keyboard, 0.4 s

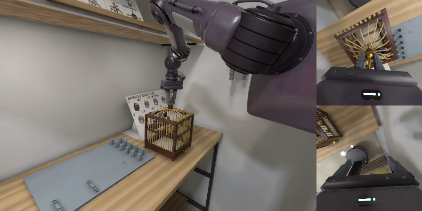R 462 74 910, 0 100 0, 86 0 51, 110. L 76 211 827, 1 100 0, -92 1 -39, 24. Base. Camera 487, 1 27 96, 100 -4 0

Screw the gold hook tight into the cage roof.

L> z30
